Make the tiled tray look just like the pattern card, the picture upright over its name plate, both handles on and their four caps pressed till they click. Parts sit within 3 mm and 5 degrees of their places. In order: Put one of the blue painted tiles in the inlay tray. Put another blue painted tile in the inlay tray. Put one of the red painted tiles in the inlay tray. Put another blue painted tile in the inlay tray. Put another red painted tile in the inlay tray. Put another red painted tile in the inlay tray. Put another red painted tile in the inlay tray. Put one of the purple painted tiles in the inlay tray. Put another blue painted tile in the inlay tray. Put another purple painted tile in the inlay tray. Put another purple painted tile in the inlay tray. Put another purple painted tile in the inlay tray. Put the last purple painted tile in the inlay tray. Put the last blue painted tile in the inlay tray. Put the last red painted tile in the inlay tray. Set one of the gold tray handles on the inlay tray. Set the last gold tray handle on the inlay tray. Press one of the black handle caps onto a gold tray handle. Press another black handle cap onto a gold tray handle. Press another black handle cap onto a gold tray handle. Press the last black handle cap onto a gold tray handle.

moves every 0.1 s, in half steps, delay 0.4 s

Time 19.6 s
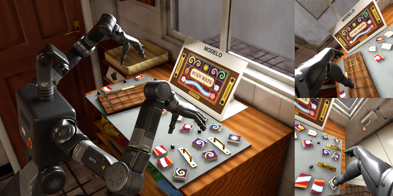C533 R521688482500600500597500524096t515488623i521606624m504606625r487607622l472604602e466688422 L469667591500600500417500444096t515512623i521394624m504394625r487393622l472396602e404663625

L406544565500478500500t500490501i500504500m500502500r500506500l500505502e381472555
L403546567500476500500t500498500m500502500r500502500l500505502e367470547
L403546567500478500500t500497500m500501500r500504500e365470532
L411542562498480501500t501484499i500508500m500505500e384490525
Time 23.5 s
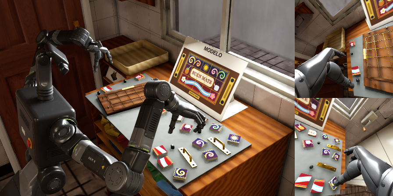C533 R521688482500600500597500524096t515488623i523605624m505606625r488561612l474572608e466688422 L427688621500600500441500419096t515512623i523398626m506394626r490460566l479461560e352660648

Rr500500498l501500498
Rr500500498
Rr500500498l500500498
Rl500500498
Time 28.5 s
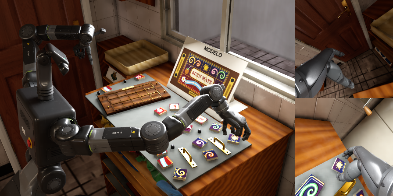C533 R575722508500600500591500458063t515508624i524586626m506586625r490540566l478539560e491688470 L398695655500600500562500421096t515512623i523398625m506393626r490460566l479461560e335648640

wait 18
R499514498500498500500t500502500i500498500m500498500
R502530499502496499500t500508500i500493500m500492500
R502526499t500507500i500492500m500492500
Ri500498500m500498500r500500499l501500499
R497496499500498500500t500501500i500499500m500499500r500500501l501500500
Rt500503500i500495500m500495500r500500501
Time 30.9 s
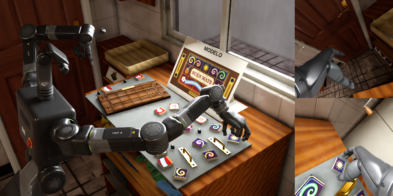C533 R575724508500600500591500459061t515509624i524585626m506585625r490540566l478539560e491688470 L398695655500600500562500421096t515512623i523397625m506393626r490460566l479461560e335648640

Rt500504500i500495500m500495500
Rt500504500i500496500m500496500
Ri500499500m500499500r500500499
R498494501t500508499i500497499m500497499r500500497l500500498
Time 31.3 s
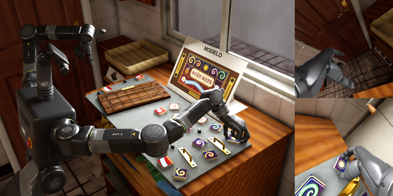C533 R576727508500600500592500460050t515514625i524580626m506579625r490540566l479539559e491690468 L398695655500600500562500421096t515512623i523397625m506393626r490460566l479461560e335648640

R497478502t501513498i499494499m500495498
R491460505t501513498m500494498r500500497l501500497
R475442517500496500500t501514498i499493499m500493498r500500497
R456438531499490503500r500500497l501500498
R435446548498486504500i500492499r500500497l500500498
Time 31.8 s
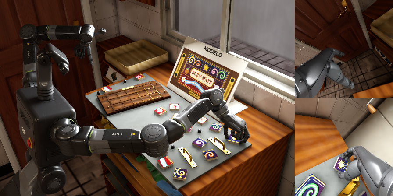C533 R576727508500600500592500460045t515516625i524576626m506576626r490540566l479539559e491690468 L398695655500600500562500421096t515512623i523397625m506393626r490460566l479461560e335648640

R418462561498484504500r500500497l500500498 L497498499
R408480571498480504500
R402490577499478505500i499493499r500501497l500501498
R398496579499478505500
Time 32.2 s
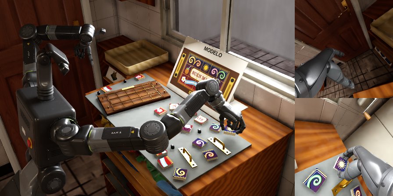C533 R570716513499600500593501464044t515517624i523576625m506576625r490540562l479539556e490686468 L398695655500600500562500421096t515512623i523397625m506393626r490460566l479461560e335648640

R397498580499478505500
R397498580496478505500m500493499r500501499l500501498
R398498579496478505500
R398498579496478505500
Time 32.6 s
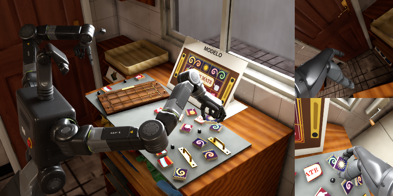C533 R554712525498600498597502476044t515517624i524575625m506575625r490540559l479540554e490684467 L398695655500600500562500421096t515512623i523396625m506393626r490460566l479461560e335648640

R397498578497478507500r499501499e501478548
R397496578498478504500e495456550
R397496578498478504500e491448555
R395496579496478505500e487448564
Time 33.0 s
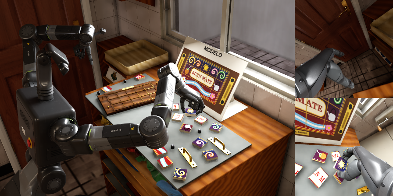C533 R533712542496600495600504491044t515517624i524575625m506575625r490541557l478541551e491684472 L398695655500600500562500421096t515512623i523396625m506393626r490460566l479461560e335648640

R398500579496478505500e486464571
R398498579498478504500e481462577
R397498578498478504500e476462577
R400498574497480502500
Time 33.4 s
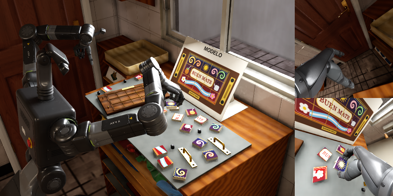C533 R509712560494599491599507508044t515517624i524575625m506575625r490542556l478541551e490677482 L398695655500600500562500421096t515512623i523396625m506393626r490460566l479461560e335648640

R405500571497480502500
R415508565497482502500
R426514556498484504500
R448518538499490503500
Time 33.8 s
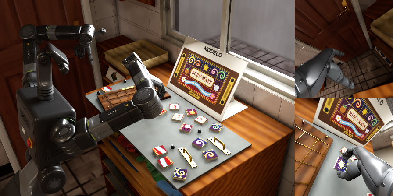C533 R488712576493599487597510523044t515517624i524575625m506575625r490542556l478541551e486668497 L398695655500600500562500421096t515512623i523396625m506393626r490460566l479461560e335648640

R470520520500494500500
R488514507
R496504500501498502500
hold
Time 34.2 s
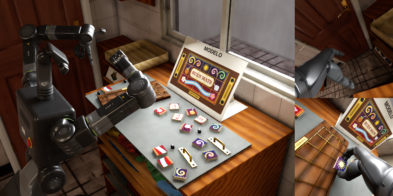C533 R472714589494598484593512534044t515517624i524575625m506575625r490542556l478541551e481667512 L398695656500600500562500421096t515512623i523396625m506393626r490460566l479461560e335648640

hold
hold
hold
hold
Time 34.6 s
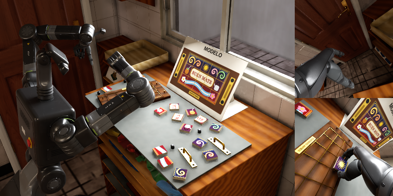C533 R469717591494598484592512536044t515517624i524575625m506575625r490542556l478541551e479668516 L398695655500600500562500421096t515512623i523396625m506393626r490460566l479461560e335648640

R501498495
R503498493
R501498495
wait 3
R499508498
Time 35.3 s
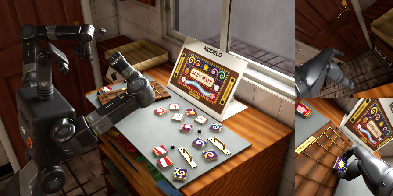C533 R470717591493598484592512536044t515517624i524575625m506575625r490542556l478541551e480668515 L398695655500600500562500421096t515512623i523396625m506393626r490460566l479461560e335648640

R499518498502498499500
R501520497
R502512496
R501506497
R500502500
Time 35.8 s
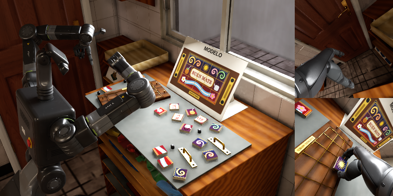C533 R470718591493598484592512536044t515517624i524575625m506575625r490542556l478541551e480669515 L398695655500600500562500421096t515512623i523396625m506393626r490460566l479461560e335648640

R501498502
R503498501502500499500
R500500496514500496500
R499504491524500493500t502513498i500494499r500501499
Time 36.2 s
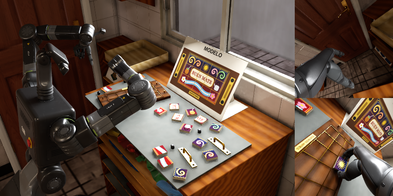C533 R470721591494599484592512537044t515517624i524575625m506575625r490542556l478541551e481670515 L398695655500600500562500421096t515512623i523396625m506393626r490460566l479461560e335648640

R499502491518500494500i500495499m499494498
Rt502512498
R499498498502500499500m500495498
Rt502513498
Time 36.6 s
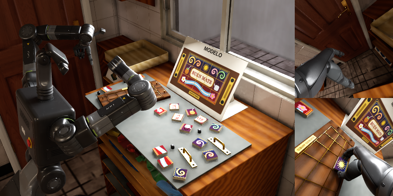C533 R470722591496599490592508538043t515516625i524575625m506575625r490542556l478541551e481671514 L398695656500600500562500421096t515512623i523396625m506393626r490460566l479461560e335648640

Rt502515498m500495499
Rt501512498m500495499
Rt500505500i500498500m500498500
Rt500499500i500501500m500501500
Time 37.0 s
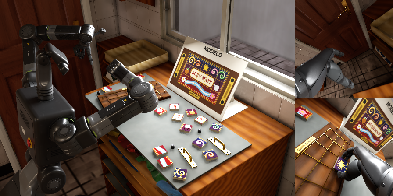C533 R470722591498600496592504538044t515516624i524575625m506575625r490543556l478541551e483671511 L398695656500600500562500421096t515512623i523396625m506393626r490460566l479461560e335648640

Rt500499500
Rt500498500i500502500m500502500
Rt500498500i500503500m500502500
Rt500495500i500506500m500506500r500500501l500500501
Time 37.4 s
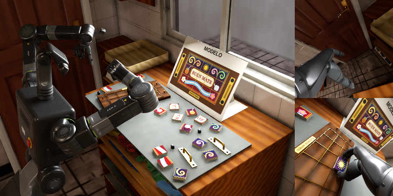C533 R470722591498600496592504538044t515516624i524575625m506575625r490543556l478541551e483671511 L398695655500600500562500421096t515512623i523396625m506393626r490460566l479461560e335648640

Ri500506500m500506500r500499504l500499503
Rt500498500m500505500
Rr500498506l501498506
Rr500500504l500500504
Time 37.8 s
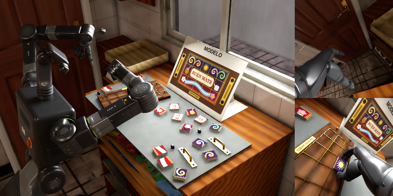C533 R470722591498600496592504538050t515513625i524578625m506577625r490543556l478541551e483671511 L398695655500600500562500421096t515512623i523396625m506393626r490460566l479461560e335648640

Rr500500504l500500503
R501496497i499501500r500500502l500500502
R501494497r500500502
R499490498
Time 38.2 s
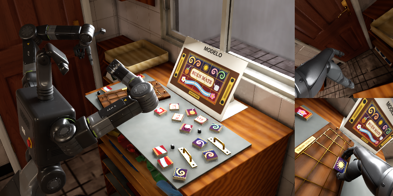C533 R470722591498600496592504538058t515510625i524583625m506583625r490541562l478539556e483671511 L398695655500600500562500421096t515512623i523396625m506393626r490460566l479461560e335648640

Rr500499501l501500501
Rr500499501
hold
hold
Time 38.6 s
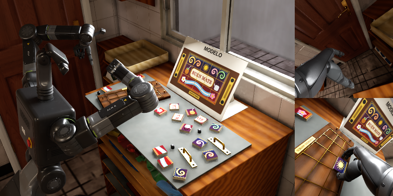C533 R470722591498600496592504538059t515510625i523584625m506583625r490541565l478539559e483671511 L398695655500600500562500421096t515512623i523396625m506393626r490460566l479461560e335648640

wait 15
R512484488500504500500t500498500i500502500m500503500
R528472476500508500500
R556472457502516499500
R579480441502524499500
R596488431502530499500
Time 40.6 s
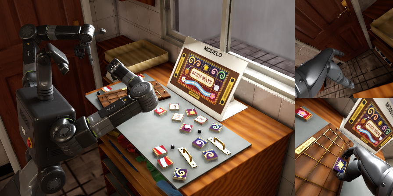C533 R470721591498600496592504538059t515510625i523584625m506583625r490540566l479539559e482671511 L398695655500600500562500421096t515512623i523396625m506393626r490460566l479461560e335648640

R605492426500532500500
R609496421500534500500
R611498420501534497500
R612500419501536497500
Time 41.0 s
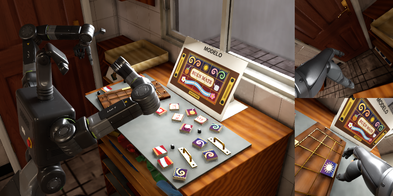C533 R480717584498600496596503528063t515508625i523585625m506586625r490540566l479539559e485669503 L398695655500600500562500421096t515512623i523396625m506393626r490460566l479461560e335648640

R612498419501536497500
R611498420501534497500
R611498420501534497500
R611498420501534497500
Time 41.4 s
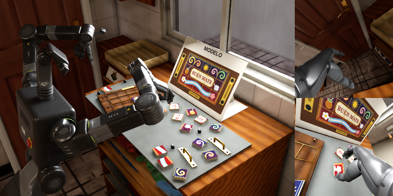C533 R499716571497600497600503508063t515508625i523585625m506586625r490540566l479539559e488671489 L398695655500600500562500421096t515512623i523396625m506393626r490460566l479461560e335648640

R610498423501534497500
R607500425501534497500
R603502427501532497500
R591510434501528497500
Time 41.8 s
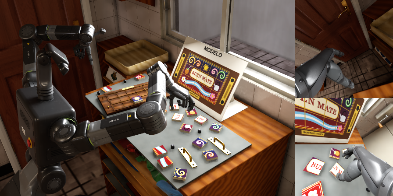C533 R522716555498600499599502484063t515508625i523585625m506586625r490540566l479539559e489674480 L398695655500600500562500421096t515512623i523396625m506393626r490460566l479461560e335648640

R578520444500526496500
R552528462500518496500
R527528479499510498500
R509516492
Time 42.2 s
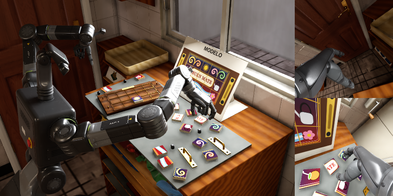C533 R545716539498600500592502461063t515508625i523585625m506586625r490540566l479539559e490676477 L398695655500600500562500421096t515512623i523396625m506393626r490460566l479461560e335648640

R502504499
hold
hold
hold
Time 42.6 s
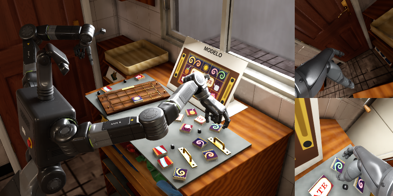C533 R560722529499600500584501446063t515508625i523585625m506586625r490540566l479539559e490679479 L398695655500600500562500421096t515512623i523396625m506393626r490460566l479461560e335648640

hold
R497498502
hold
hold
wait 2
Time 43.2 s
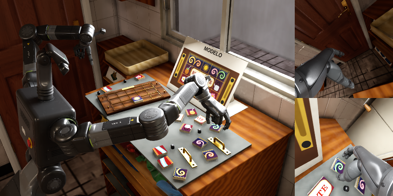C533 R560723529500600500584500446063t515508625i523585625m506586625r490540566l479539559e491680479 L398695655500600500562500421096t515512623i523396625m506393626r490460566l479461560e335648640

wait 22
R500514500502500499500t500505500i500494500m500494500
R501526502t500511500i500489500m500489500
R501522502502498499500t500503500i500499500m500499500
Rt500507499i500497500m500497499r500500498l500500499
Rt500498500i500496500m500496500r500500501l500499500
R497498499t500502500i500497500m500497500r500500501
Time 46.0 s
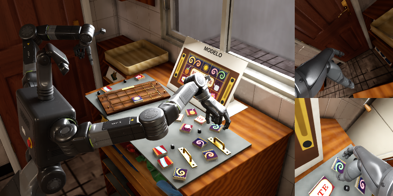C533 R560723529500600500584500446063t515508625i523585625m506586625r490540566l479539559e491680479 L398695655500600500562500421096t515512623i523396625m506393626r490460566l479461560e335648640

Rt500507500i500496500m500496500r500500499l500500499
Rt501514498i500496499m500495499r500500497l501500497
hold
R497496499t501513498i500493499m500493499r500500497l501501497
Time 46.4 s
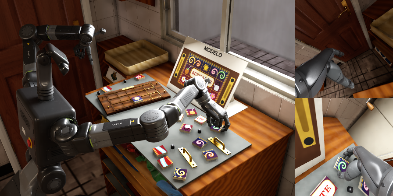C533 R560727530500600501585500447048t515516624i523579625m506580625r490540565l479539559e491682479 L398695655500600500562500421096t515512623i523396625m506393626r490460566l479461560e335648640

R495478499500502500500i499492499m500492498r500500497
R488458503499506498500l500500498
R468440512500516496500r500500497l500500498
R444438524500528493500e493466523
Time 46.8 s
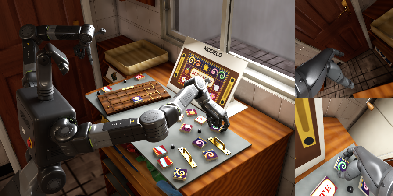C533 R560727530500600501585500447044t515518624i524577625m507577625r490540563l479539557e491682479 L398695655500600500562500421096t515512623i523396625m506393626r490460566l479461560e335648640

R418450535504542488500t501513498m499493499r500501497l500501498e492466526
R399466542509554483500e489458532
R384482548510562485500e481448546 Le501500502
R379490551511566491500r500501499l500501499e474440562
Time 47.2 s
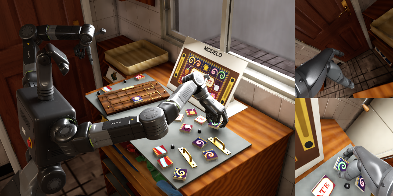C533 R558720531501600500582499442044t515518624i523576625m507576625r490540560l479539554e490678480 L398695655500600500562500421096t515512623i523396625m506393626r490460566l479461560e335648640

R376498553510566501500e468440575 Le502498499
R379500551508566509500e464446580
R377496552510568513500r499501499l500501499e456442578
R379498551511568514500e460458573
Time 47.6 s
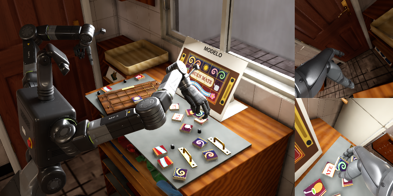C533 R540713539512599503557496418043t515518624i523576625m506576625r490541558l479540552e488670486 L398695655500600500562500421096t515512623i523396625m506393626r490460566l479461560e335648640

R382496552511566514500e470478555
R379498551510566517500e483498542
R379500551511566519500e491504531
R381500550511564522500e493504523
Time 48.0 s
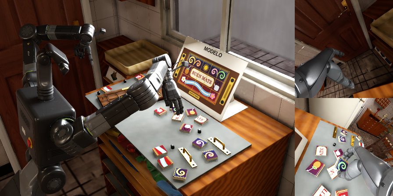C533 R518713549512599504520501402043t515518624i523576625m506576625r490542557l478541551e481658500 L398695655500600500562500421096t515512623i523396625m506393626r490460566l479461560e335648640

R381498550511564522500e497504514
R379498551507566524500e503512512
R382500552496566525500
R388504550489562528500
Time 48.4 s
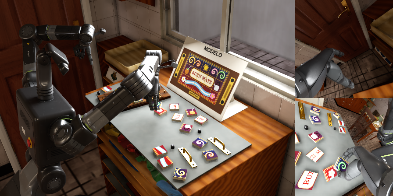C533 R490713561504600508469509405043t515518624i523576625m506576625r490542556l478542551e476655509 L398695656500600500562500421096t515512623i523396625m506393626r490460566l479461560e335648640

R398508547487558524500
R413514538490550518500
R436520526494536510500
R462522514499522505500
